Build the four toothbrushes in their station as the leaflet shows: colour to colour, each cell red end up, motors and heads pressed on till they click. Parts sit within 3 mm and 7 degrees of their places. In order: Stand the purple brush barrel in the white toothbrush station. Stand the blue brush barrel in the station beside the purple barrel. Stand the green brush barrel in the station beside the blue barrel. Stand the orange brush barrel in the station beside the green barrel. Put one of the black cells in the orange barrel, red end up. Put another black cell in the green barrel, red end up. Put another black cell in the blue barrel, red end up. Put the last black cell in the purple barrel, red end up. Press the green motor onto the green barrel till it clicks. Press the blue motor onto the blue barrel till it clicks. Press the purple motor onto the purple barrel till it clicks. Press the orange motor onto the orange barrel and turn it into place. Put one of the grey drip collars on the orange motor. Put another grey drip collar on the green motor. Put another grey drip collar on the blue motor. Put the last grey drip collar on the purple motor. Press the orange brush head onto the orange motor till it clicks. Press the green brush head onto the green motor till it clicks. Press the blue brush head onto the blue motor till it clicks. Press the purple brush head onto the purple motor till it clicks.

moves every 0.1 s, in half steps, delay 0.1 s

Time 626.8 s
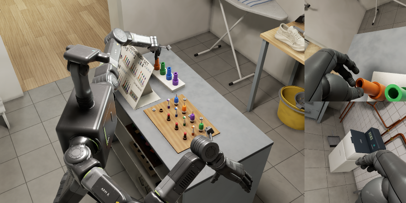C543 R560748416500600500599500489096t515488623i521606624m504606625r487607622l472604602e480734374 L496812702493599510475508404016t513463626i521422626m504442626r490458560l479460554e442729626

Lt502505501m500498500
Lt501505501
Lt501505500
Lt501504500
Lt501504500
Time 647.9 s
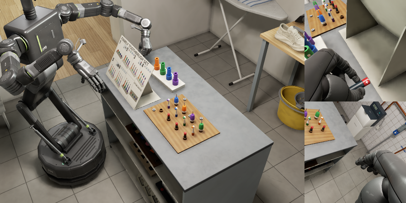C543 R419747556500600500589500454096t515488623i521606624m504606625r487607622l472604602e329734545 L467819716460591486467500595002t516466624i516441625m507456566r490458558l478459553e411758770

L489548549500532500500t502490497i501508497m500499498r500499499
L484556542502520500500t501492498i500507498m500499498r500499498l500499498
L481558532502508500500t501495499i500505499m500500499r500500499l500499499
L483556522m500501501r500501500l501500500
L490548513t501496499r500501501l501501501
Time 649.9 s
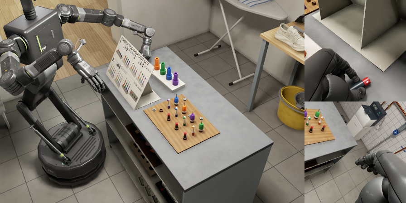C543 R419748555500600500589500454096t515488623i521606624m504606625r487607622l472604602e329734545 L464841729458590494486500599003t518467624i516441625m507456565r490458559l478459553e414769760

L496500499501500496500t499505500i499493500m500500502r500500501l501500501
L494498499504498484500t498506500i499492500m500499503r500502503l501501503e480478542
L490498499508496471500t497506500i499492501m499500504r500501504
L486498500509496465500t496505500i499493501m499499504r500501505l501502503
L484498498507496463500t496503500i498494501m500500502r500500504l501501503
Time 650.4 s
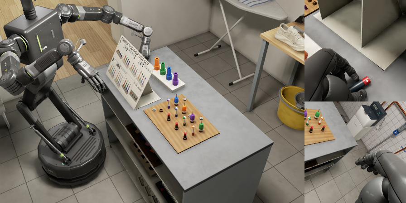C543 R419748555500600500589500454096t515488623i521606624m504606625r487607622l472604602e329733545 L463841729471596497484498599011t516472624i516436625m506456569r490459562l479460556e408763772

L486498496507494463500t498501500m500500502r500500502l500500502
L486498496509494463500t500499500m500500502r500500502
L488498496509494463500t501498500i499496501l500500501
L486500496509496463500m500500502
R498498500 L488502496509496465500i499497501
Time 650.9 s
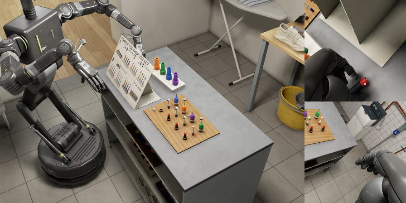C543 R419748555500600500589500454096t515488623i521606624m504606625r487607622l472604602e329733545 L462841729504600505478496598014t514473624i515433625m506456572r490459566l479461559e398753784

L488502498509494465500
L490502499508494469500i499498501m500500501
L492504499508496473500i500499501
L492502497506498475500m500500501
L492504499505498478500i500500501
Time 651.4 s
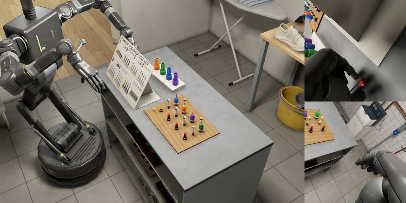C543 R419748555500600500589500454096t515488623i521606624m504606625r487607622l472604602e329733545 L461841728532594513473496596013t515472624i515432626m507456573r490459566l479461559e394748788

L494502497504498482500
L494504499504498484500i500501500
L494502499504496484500i500501499
L492504499506496483500
L494502497507496479500
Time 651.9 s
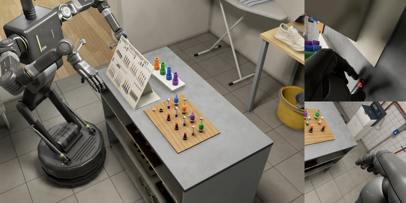C543 R419748555500600500589500454096t515488623i521606624m504606625r487607622l472604602e329733545 L460841728545588516471498596013t515472624i514432626m507456574r490459566l479461559e392748789

L494502499505496476500i500501499
L494502499506496475500
L492500499508496469500
L494498497506496471500
hold
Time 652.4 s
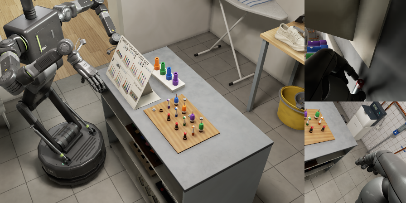C543 R419748556500600500589500454096t515488623i521606624m504606625r487607622l472604602e329733545 L459842728563574523467499595012t515472624i515434625m507456574r490459566l479461559e389753790

hold
hold
hold
L498500500t500496500i500503500
L498502500
Lt500496500
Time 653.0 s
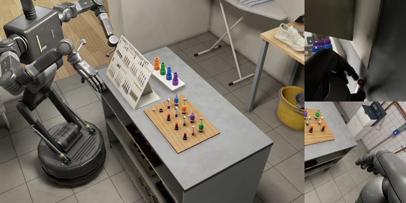C543 R419748555500600500589500454096t515488623i521606624m504606625r487607622l472604602e329733545 L459841728568570524467500594010t515471624i515436625m507456574r490459566l479461559e389755790

Lt500496500i500503500
hold
Lt500496500i500503500
Lt500496500i500503500
Lt500498500i500504500
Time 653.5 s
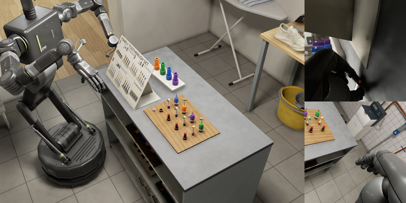C543 R419748555500600500589500454096t515488623i521606624m504606625r487607622l472604602e329733545 L459842728568570524467500594003t515466624i515439625m507456574r490459566l479461559e389755790

Lt501498499i501503499
Lt501493497i501507497m500501498r500500498l500499499
L500490500t502488496i502511496m500500497r500500497l501500497
L500480500t501488496
L506470499m500500497r500500497l501499497
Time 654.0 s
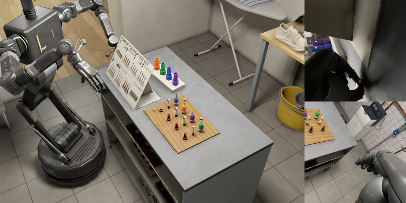C543 R419748556500600500589500454096t515488623i521606624m504606625r487607622l472604602e329733545 L459841728568570524467500594001t515465624i516441625m507456572r490459564l479461557e389755790

L514466498497498504500t501493498i501506498m500500497r500500497l501499497
L538466501491494509500m500500497
L558468502486490514500m500500497r500500497l500500498
L564468503483490518500m500500497l500500498
L559468500483490518500
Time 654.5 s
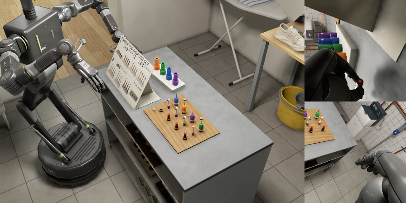C543 R419748555500600500589500454096t515488623i521606624m504606625r487607622l472604602e329733545 L470833728559578521461505592001t515465624i516440625m507456567r490460559l479460553e391751789

L554466501483490518500m500500497r500499497l500499498
L546466500484490516500
L540466502484490516500
L538466501481490518500m500499498r499499499l500499499
L536462501481488520500
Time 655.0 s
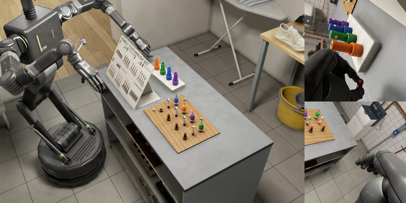C543 R419748555500600500589500454096t515488623i521606624m504606625r487607622l472604602e329733545 L482825729545589513451512587001t515465624i516440625m507456564r490459557l479459551e395749787

L536458501479488521500
L533456498479486521500
L529454496477486523500
L525454495474486525500
L521454495474486525500
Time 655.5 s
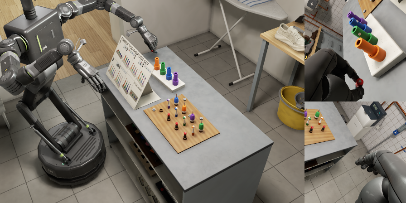C543 R419748555500600500589500454096t515488623i521606624m504606625r487607622l472604602e329733545 L491814728524597498438517577002t515464624i516440625m507455563r490458556l478458551e400750783

L517456492476486525500
L514458490476484525500
L512462486476484525500
L510466485476484525500
L507470481477486523500
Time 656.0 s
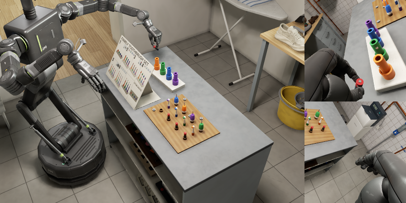C543 R419748556500600500589500454096t515488623i521606624m504606625r487607622l472604602e329733545 L494805725505598480425517565002t515464624i516440625m507455563r490458556l478458551e403752780

L505472478477486523500
L504476474476486525500
L504480474476484525500
L504484468476484525500
L503488466476486525500
